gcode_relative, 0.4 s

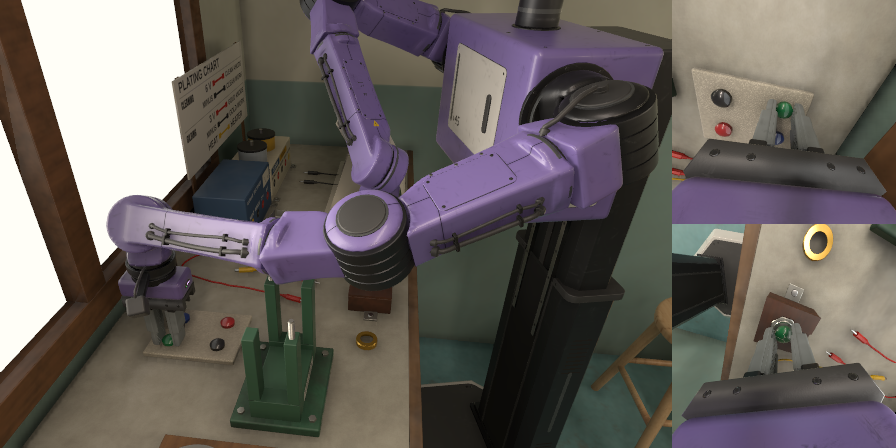R 286 47 862, 0 0 -100, 95 32 0, 23. L 635 128 825, 0 0 -100, 98 -20 0, 22. Base. Camera 431 726 1377, -10 -85 -51, -99 11 1

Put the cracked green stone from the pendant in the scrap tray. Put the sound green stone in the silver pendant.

T1 G91 G1 X64.7 Y-34.6 Z35.6 A0.7 B-1.8 C-19.7 S14.7
T2 G91 G1 X-4.5 Y-1.0 Z26.5 A-0.4 B-1.1 C0.0 S14.6
